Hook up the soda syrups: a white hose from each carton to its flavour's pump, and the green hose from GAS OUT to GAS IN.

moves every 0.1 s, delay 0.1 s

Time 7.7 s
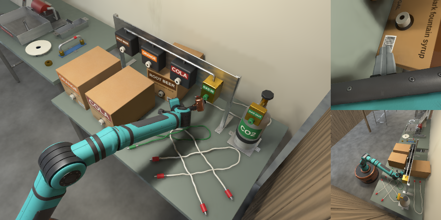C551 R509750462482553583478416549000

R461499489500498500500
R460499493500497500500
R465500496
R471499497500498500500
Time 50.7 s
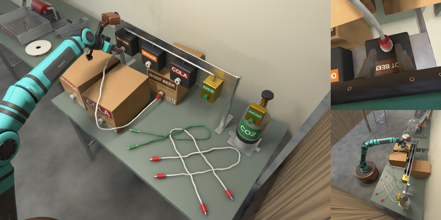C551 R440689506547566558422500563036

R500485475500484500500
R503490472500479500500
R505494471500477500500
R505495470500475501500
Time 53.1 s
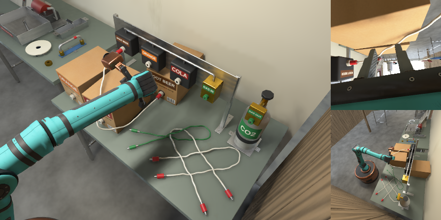C551 R453699434444566549443512419036

R513543449500476497500
R512544453499475497500
R511544457498475498500
R509543461497475499500
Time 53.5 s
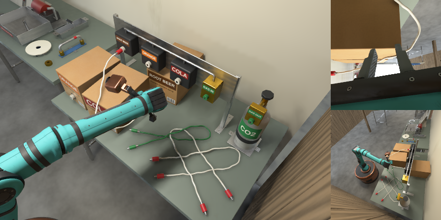C551 R457713418435568534467515407036

R509542464496475500500
R508543468494475500500
R508543471493476500500
R507542475493476500500
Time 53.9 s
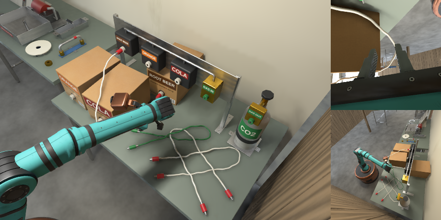C551 R460726407428569512494511401036

R505533482494481500500
R503521490495488500500
hold
hold
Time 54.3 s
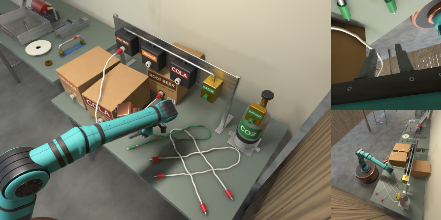C551 R461735403427569496511506401036

R499501499
hold
R499500499500500500500
R500505498500499498500
R500513496499498496500
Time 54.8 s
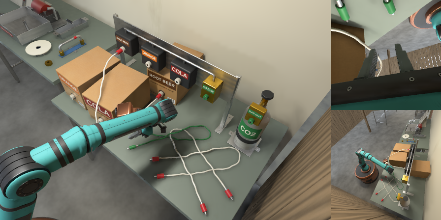C551 R461735403428569495511506401036

R501520493499495492500
R501524490498491490500
R502522490499489489500
R502518490499487490500
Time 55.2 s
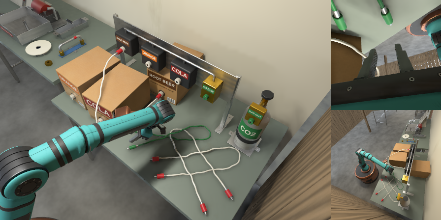C551 R462742400435575489520503402036

R502514492500488491500
R501509494500490493500
R501506496500493495500
hold
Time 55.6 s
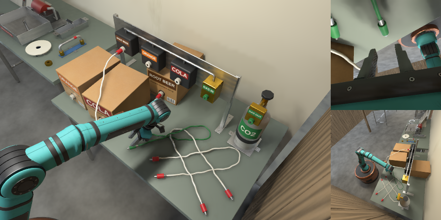C551 R463746398444580482532500405036

hold
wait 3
R499500500
R498500500
hold
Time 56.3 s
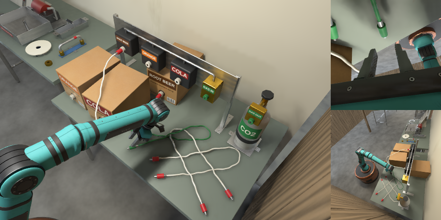C551 R463746398445581481533500406036

hold
hold
R499511499
R499521499501501499500
R499528498
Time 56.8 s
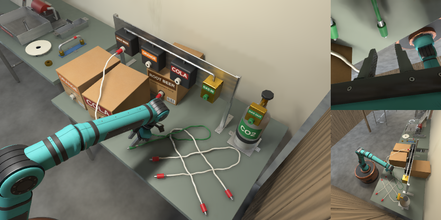C551 R462747398445581481533500406036

R499527498
R499523499
R499520499
R500514500
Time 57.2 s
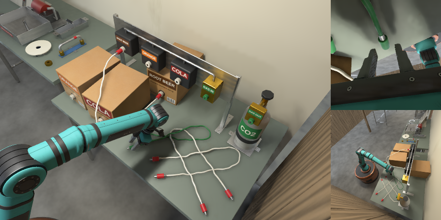C551 R462756398445581482532500405036

hold
hold
R499501499500500499464
hold
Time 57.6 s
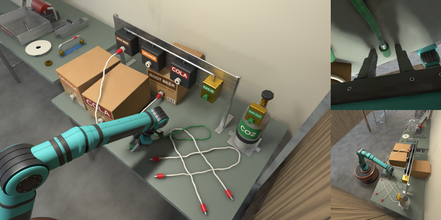C551 R462759398445582482532500405036

hold
R500500500500500500500
hold
hold
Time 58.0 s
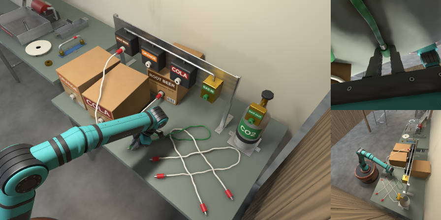C551 R462759398446582482532500405017

hold
R501489500
R502477500500501500500
R505467501500505500500
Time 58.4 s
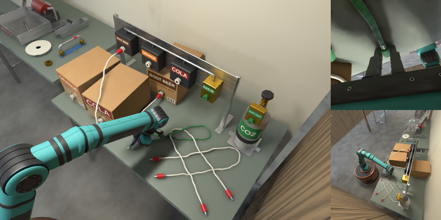C551 R463756398445582482532500405017

R507464501500509500500
R510468502500514500500
R512471502500519500500
R513475502499522499500
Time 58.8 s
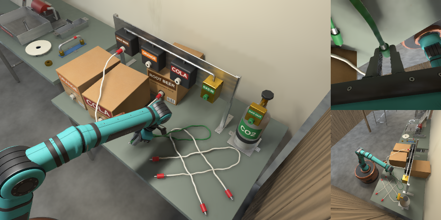C551 R466745399443582489519500402017

R513475503499523499500
R514476503500524499500
R514476503500524499500
R514477502500524499500
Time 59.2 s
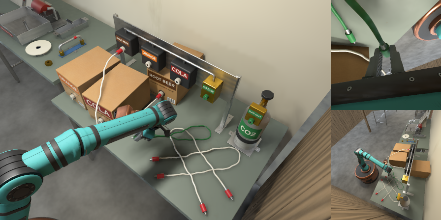C551 R471737400443582504491498400017

R514476502500524499500
R514476502500524499500
R515476502500524499500
R515477502500524499500
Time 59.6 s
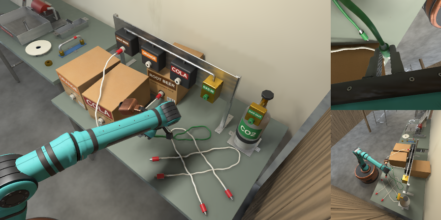C551 R476729400447583518464498407017

R515477503500524499500
R515476502500524499500
R516475502500524499500
R516476502500524499500
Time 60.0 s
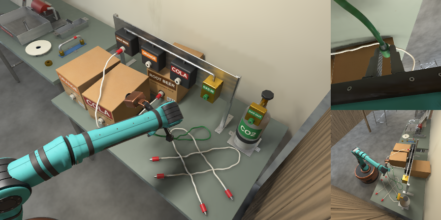C551 R481721401454583532440498420017

R516476502500524499500
R516476501500524499500
R516476501500524499500
R516476501499524499500
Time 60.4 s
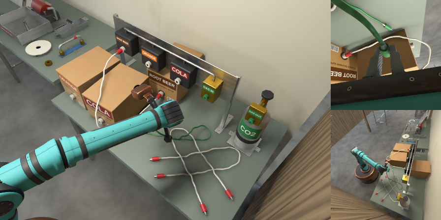C551 R487712402465583543420497440017

R517477501499524499500
R518477501499524498500
R519478501500524498500
R520480503500523498500
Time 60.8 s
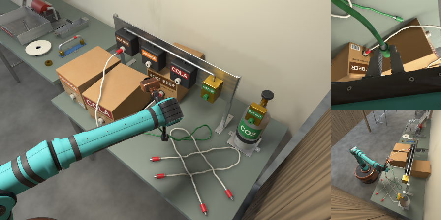C551 R493705402478584549407497464017

R521482504500524499500
R524484505500524499500
R526486506501524499500
R529488507501524498500
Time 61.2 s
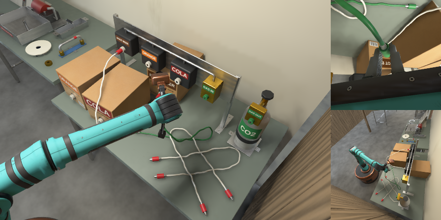C551 R501699404493584553400498490017

R530491509501524498500
R533493510501524498500
R535496511501524498500
R537499512501524498500
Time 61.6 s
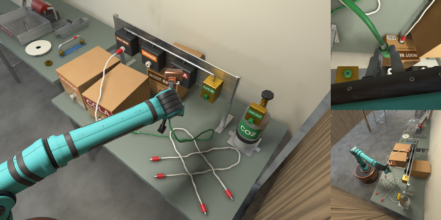C551 R512696407509584554402499518017

R538500514502524498500
R540502515502523498500
R542504515502523498500
R541504514502522498500
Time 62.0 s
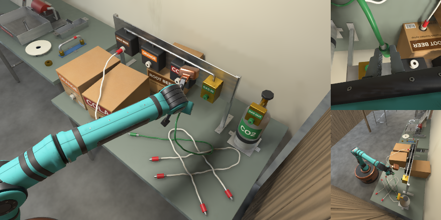C551 R525697412524582551410499544017

R537504513502521498500
R529503511501517498500
R521502508501513498500
R512501505
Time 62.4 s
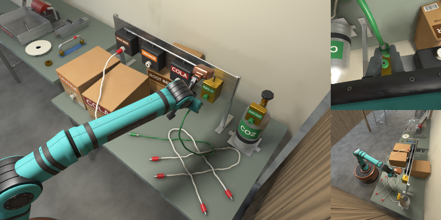C551 R536698416536581546421500562017

hold
hold
hold
hold
R504500501499500501500
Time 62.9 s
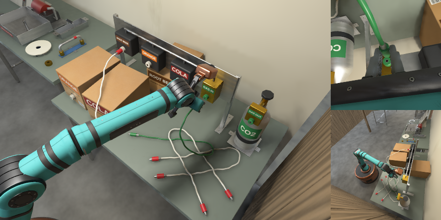C551 R538698417538581546423500564017

R509499503498501502500
R512499506
R511499507498500501500
R508499507
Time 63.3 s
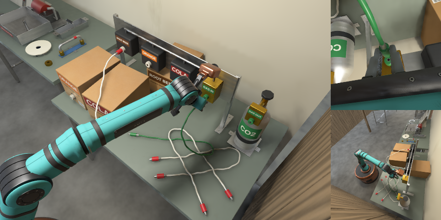C551 R541697418537582544423500564017

R506499507
R505499506
R504500506
R505501506
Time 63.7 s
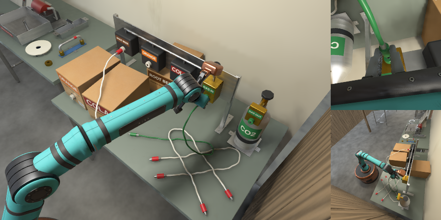C551 R543697420536583543423500564017

R505500506
R505499506
R505500507
R505500507
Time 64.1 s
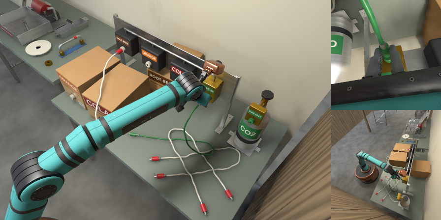C551 R545697422536583543423500564017

R505500507
R505500507
hold
hold
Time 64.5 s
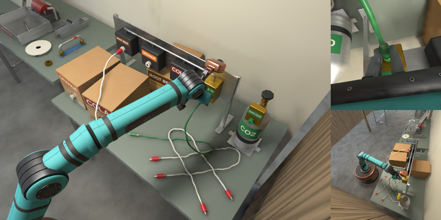C551 R546697424535583543423500564017

R502501504
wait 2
R500501501
R498501499
R497501498
hold
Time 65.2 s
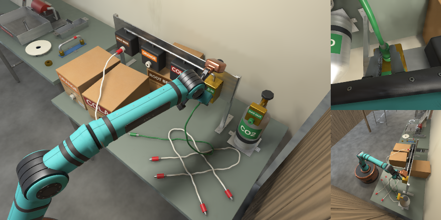C551 R546697424536583543423500564017

hold
hold
R498500500500500501523
R498498499
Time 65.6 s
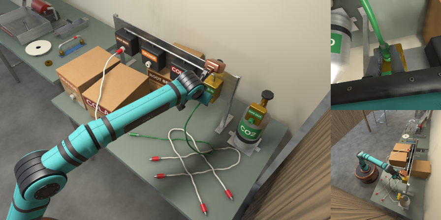C551 R546697424537582544423500564020

R495489495
R491479489
R485474484500498499500
R481477479500496499500
